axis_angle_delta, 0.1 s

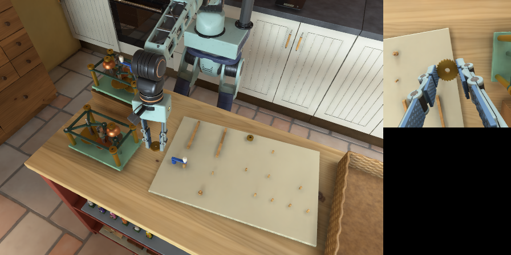R 719 101 1023, 12 2 -99, 21 -98 0, 34. Base. Camera 1118 407 1703, -58 -26 -77, -43 90 1

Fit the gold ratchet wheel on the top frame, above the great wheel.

position: 0.0 0.0 0.0; rotation: 0.59 -0.77 0.22 0.1; gripper: 0.0
base: 0.0 -3.0 0.0
